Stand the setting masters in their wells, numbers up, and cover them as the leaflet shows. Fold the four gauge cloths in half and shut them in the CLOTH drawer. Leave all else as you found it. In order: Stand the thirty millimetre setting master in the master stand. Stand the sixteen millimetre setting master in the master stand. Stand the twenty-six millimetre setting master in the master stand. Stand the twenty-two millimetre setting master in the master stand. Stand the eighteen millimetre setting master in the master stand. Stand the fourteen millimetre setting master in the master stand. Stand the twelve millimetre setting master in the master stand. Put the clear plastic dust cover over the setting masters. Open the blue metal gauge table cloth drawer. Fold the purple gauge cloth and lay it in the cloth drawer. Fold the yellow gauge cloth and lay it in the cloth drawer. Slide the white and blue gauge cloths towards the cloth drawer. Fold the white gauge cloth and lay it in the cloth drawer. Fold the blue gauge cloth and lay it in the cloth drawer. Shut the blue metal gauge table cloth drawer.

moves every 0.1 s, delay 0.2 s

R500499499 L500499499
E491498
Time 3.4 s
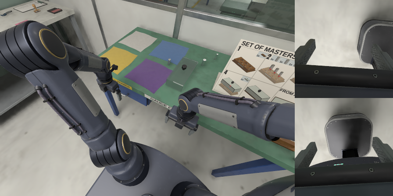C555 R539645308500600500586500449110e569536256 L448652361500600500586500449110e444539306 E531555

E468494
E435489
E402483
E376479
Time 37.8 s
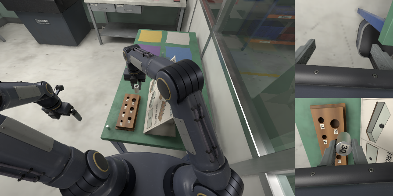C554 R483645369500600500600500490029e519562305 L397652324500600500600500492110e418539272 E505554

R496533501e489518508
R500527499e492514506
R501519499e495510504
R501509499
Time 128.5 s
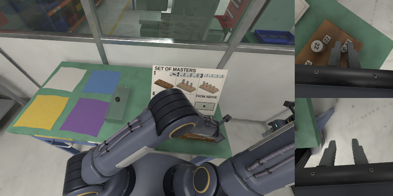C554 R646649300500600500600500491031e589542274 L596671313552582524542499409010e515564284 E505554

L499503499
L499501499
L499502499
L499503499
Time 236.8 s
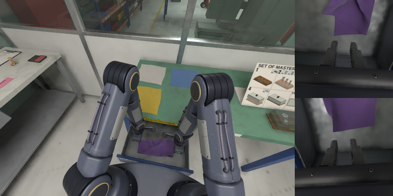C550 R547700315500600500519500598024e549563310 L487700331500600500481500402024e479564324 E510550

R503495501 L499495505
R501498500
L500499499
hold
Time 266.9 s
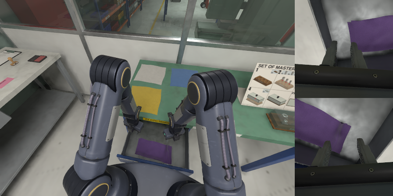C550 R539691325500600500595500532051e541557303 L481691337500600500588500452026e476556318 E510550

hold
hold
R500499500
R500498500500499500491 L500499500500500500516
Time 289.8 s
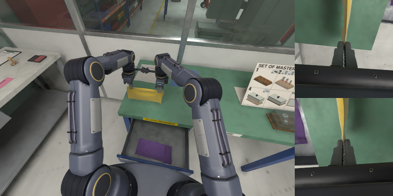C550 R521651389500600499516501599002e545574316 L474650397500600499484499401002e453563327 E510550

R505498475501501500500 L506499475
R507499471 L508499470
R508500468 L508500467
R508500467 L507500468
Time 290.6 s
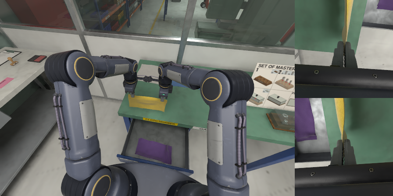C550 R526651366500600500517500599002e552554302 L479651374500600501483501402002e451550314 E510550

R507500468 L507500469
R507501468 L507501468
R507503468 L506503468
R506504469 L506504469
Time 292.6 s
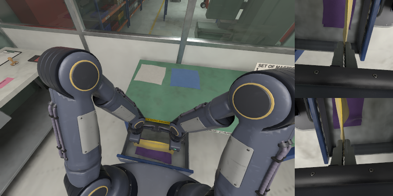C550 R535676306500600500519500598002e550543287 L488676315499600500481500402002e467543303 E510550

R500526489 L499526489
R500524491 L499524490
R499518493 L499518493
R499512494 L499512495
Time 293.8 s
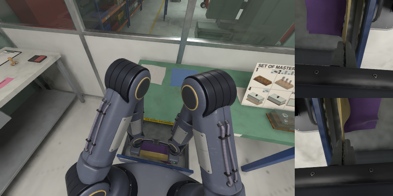C550 R535690300500600500518500598002e535554298 L488691309500600500481500402002e489554308 E510550

hold
hold
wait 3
R500503501500501499500 L501502501
R500506503 L502505502500500499500
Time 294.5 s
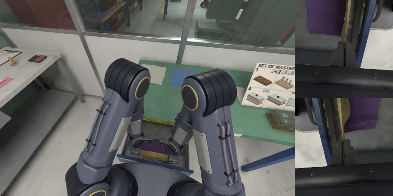C550 R535690300500600500518500598002e535554298 L488691309500600500481500402002e489554308 E510550

R500508505 L502508504
R500510506 L501510506
R501510507 L501510507
R502510507 L501510507
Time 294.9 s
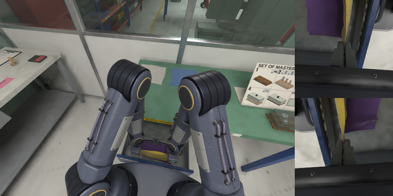C550 R535693302501600500519500598002e534557302 L489693310500600500481500402002e491557312 E510550

R502509508 L502509508
R502509509 L502508509
R502508510 L503507510
R502507511 L502507510
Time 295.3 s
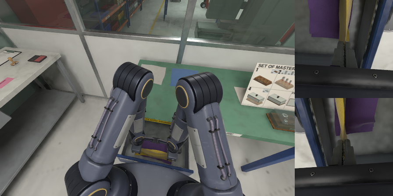C550 R535698306501600500519500598002e534562306 L489698315500600500481500402002e492561315 E510550

R502507511 L502507511
R502507510 L502507511
R502507510 L503508510
R503508510 L502508510
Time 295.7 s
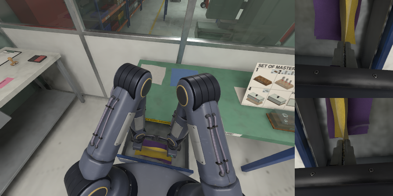C550 R536701310501600500519500598002e536565309 L490701319500600500481500402002e490565319 E510550

R502508510 L502507510
R502507510 L502507510
R502508510 L502508510
R502508510 L502508510
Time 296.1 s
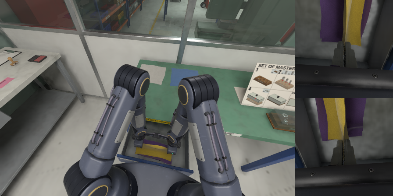C550 R537705315501600500519500598002e538568312 L491705324501600500481500402002e489568323 E510550

R502508510 L502508510
R502508510 L502508509
R502508509 L503508509
R502508509 L503508510
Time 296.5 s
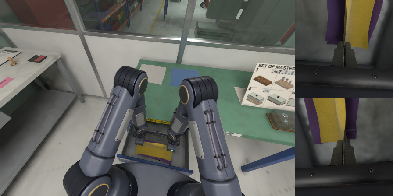C550 R538709320501600500519500598002e541573315 L492709329500600500481500402002e488572326 E510550

R502508510 L501508509
R502509509 L501509509
R502509509 L502510509
R502509508 L502509508
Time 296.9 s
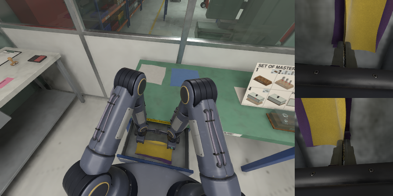C550 R539713324501600500519500598002e543577318 L493712333500600500481500402002e486576330 E510550

R501510507 L502509507
R501510508 L502510508
R501510507 L501510507
R501508506 L501508506
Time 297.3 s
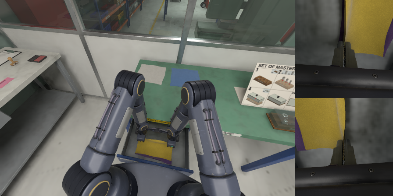C550 R540717328501600500519500598002e544581321 L494717336500600500481500402002e485581332 E510550

R501506505 L501506505
R501504503 L501504503
L500502501
R500500500 L500500500
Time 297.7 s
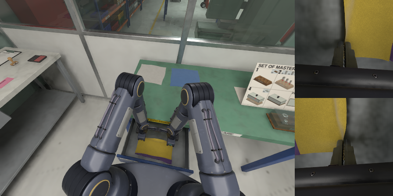C550 R540721330501600500519500598002e545584322 L494721339500600500481500402002e485584334 E510550

hold
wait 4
R499500500 L499500500
hold
hold
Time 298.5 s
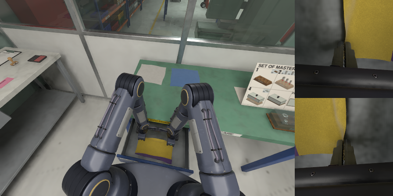C550 R540721331501600500519500598002e545585322 L494721340500600500481500402002e484585334 E510550

R500499499
L500499499
hold
R500501500500500501500 L500501499500500501500
R501502500 L500502499
R501503499 L501503500
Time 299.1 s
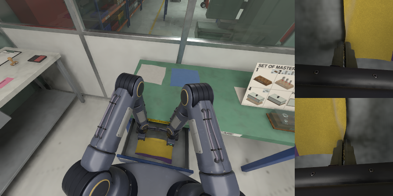C550 R540721331500600500519500598002e546585322 L494721340500600500481500402002e485585334 E510550

R500502499
R500502499 L500502499
hold
hold
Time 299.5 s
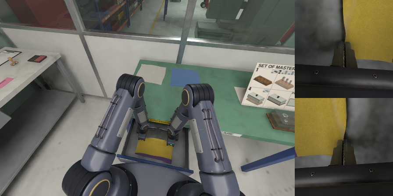C550 R540722331500600500519500598002e546586323 L494722340500600500481500402002e485586334 E510550

hold
R500500499500500500524 L500500499500501500524
hold
hold
hold
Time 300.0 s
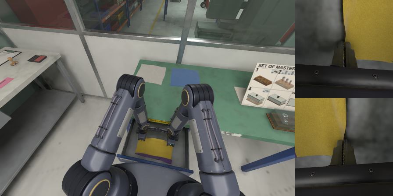C550 R540723331500600500519500598002e546586323 L494723340500600500480500402002e485586335 E510550

hold
R500499500
hold
hold
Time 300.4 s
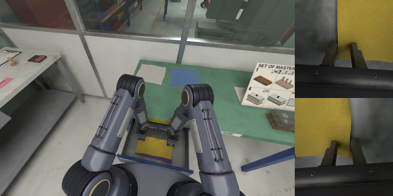C550 R540723331500600500519500598026e546586323 L494723340500600500480500402026e485586335 E510550

hold
R500493498 L500493499501499500500
R499485498501499500500 L500485498501498499500
R499478497 L500478497
R499474496 L499473497500500500500
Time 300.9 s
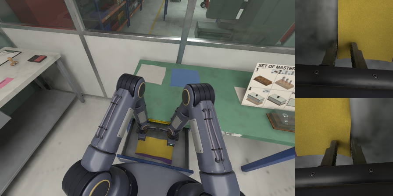C550 R540719331500600501518500598026e546583322 L494719339500600501482501402026e485583333 E510550

R499472496 L499472496
R499471496 L499471496
R500474497 L499474497
R500476497 L500477497
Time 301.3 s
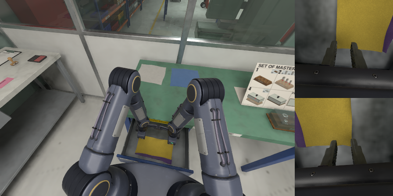C550 R540708329500600501518499598026e548573317 L494708338500600501482501402026e480573330 E510550

R500482497 L500482497
R499487498 L500487498
R499493499 L499493499
hold
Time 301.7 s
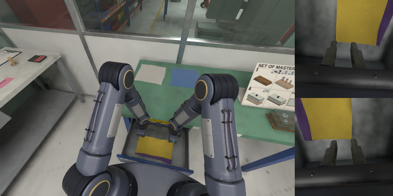C550 R540700329500600501518499598026e551566312 L494700338500600501481501402026e476566327 E510550

hold
hold
R502489499500502500540 L499489499500498500540
R503477500500505500540 L498476500500495500540
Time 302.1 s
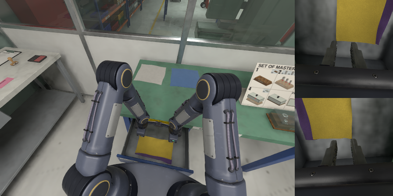C550 R540699329500600500519500598026e551565312 L494699338500600500482500402026e475565326 E510550

R504465500500507500540 L498464501500493500540
R506458501500507500540 L497457503500491500540
R507458503499508500540 L497458505500490500540
R508462507500509500540 L497462509500490500540
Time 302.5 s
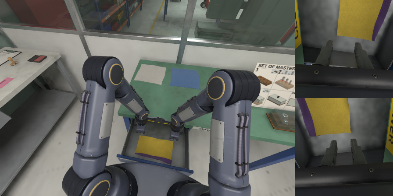C550 R542686329500600501527499596037e557555303 L493686339500600501491501400056e467556320 E510550

R509473514502511502540 L499473515501489497530
R512481520504513503534 L501481522502486495500
R513489525505515504500 L502490527503485494500
R514494528505515505500e510502502 L503495530503484493500
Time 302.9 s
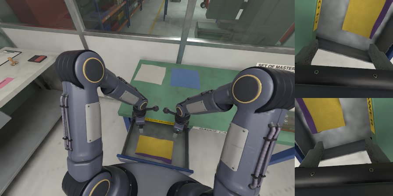C550 R546673335497600503542498591095e565549295 L492673345504600502509502400100e458550314 E510550

R515496530506516505500e510504504 L502496531503484493500
R514496530506515505500e510506504 L502496531504485494500
R514495529506515505500e511506504 L503495531504485494500
R515495529506515505500 L503495532504484493500
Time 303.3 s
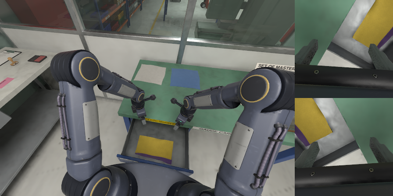C550 R552672348492599512562495578100e569550296 L493671359512599509532504405100e455551316 E510550

R514496529506515505500 L502495532504484493500
R514496529505516505500 L501496532504485493500
R515495529505515505500 L502496532504485493500
R516495530506515505500 L502495532504484493500
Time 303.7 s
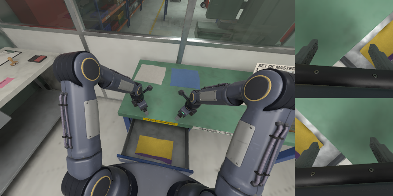C550 R559670363488596524581496559100e573553298 L494670375520596519556505418100e454554319 E510550

R515495529506515504500 L502495531504485494500
R514495529506516504500 L501495531504485494500
R514496530506515505500 L502495533504485493500
R515497532506515505500 L503497535504485493500
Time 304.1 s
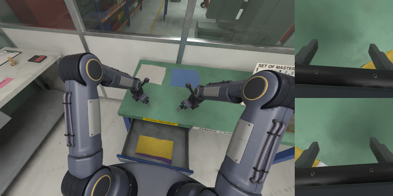C550 R565668376488593534592497538100e576556301 L495668389523593529575502433100e455557322 E510550

R514499535507514503500 L504499537505486495500
R513500539509513502500 L505501541507487496500
R511502542510512501500 L507503544509489496500
R511504545510512500500 L507504547509489496500
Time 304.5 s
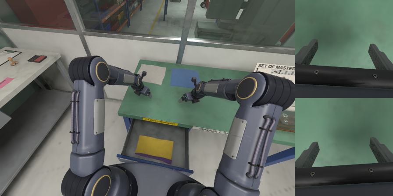C550 R571668392492588547598499518100e576562306 L497668406523588541587501450100e459563327 E510550

R510505546509511500500 L506504547509489496500
R510504545510511500500 L507504547509489497500
R510504545510511500500 L507504546509489497500
R510504545510511500500 L507504546510489497500
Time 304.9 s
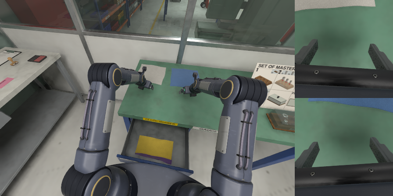C550 R576670410500582557600498503100e571573315 L499670425520582554593501463100e468574333 E510550

R510505545510512500500 L506505547510488497500
R510507543510511500500 L507506544509489497500
R507513536507508500500 L506512536506493497500
R506519527504504500500 L504519527504496498500
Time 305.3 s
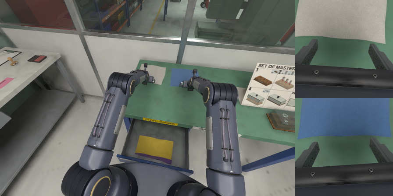C550 R580674432511572568599500485100e563589323 L503673447513572568598500481100e478591338 E510550

R503519517 L502520518
R502515508 L502515509
R501508503 L500508503
hold
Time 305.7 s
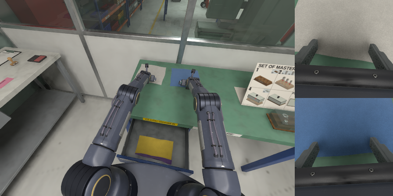C551 R582681438512571569598500482100e562605327 L504681454512571570599500483100e479610341 E510550

hold
hold
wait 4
L499498497
hold
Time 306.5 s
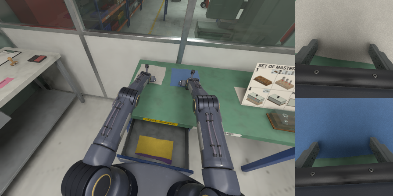C550 R582682439512571569598500483100e563607327 L504681454512571570599500483100e479612342 E510550

hold
hold
L500500498
R499500498 L500501498
R499501498 L499502498
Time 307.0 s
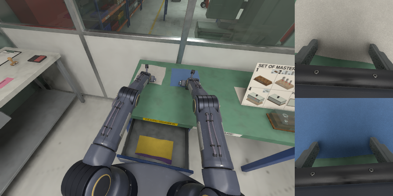C550 R582682439512571569598500483100e563607327 L504681454512571570599500483100e479611342 E510550

R500501498 L499502498
R500501499 L499501498
R500501499 L500501499
R500501498 L499502499
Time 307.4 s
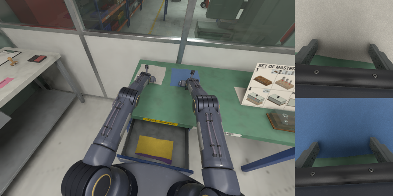C550 R582682439512571569598500483100e563608327 L504683454512571570599500483100e479612342 E510550

L499502498500500500497
L499503498500500500490
L499503498500500500490
L499503498499500500490
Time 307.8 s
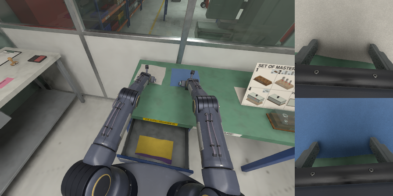C550 R582683439512571570598500483100e563608328 L504683454512570570599500483100e479613342 E510550

hold
L500503498499500500509
hold
R500501498
